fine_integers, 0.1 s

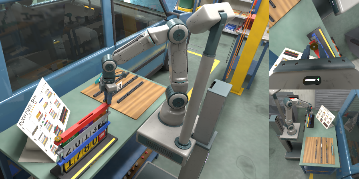R 352 244 1127, 0 -1 -100, -88 47 0, 28. Base. Camera -256 1067 1905, 40 -72 -56, -84 -53 9
35244,24422,112690,16210,-26874,72,2844,0,0,0

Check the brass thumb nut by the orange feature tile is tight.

35235,24432,112682,12310,-28862,66,28,3,1,0
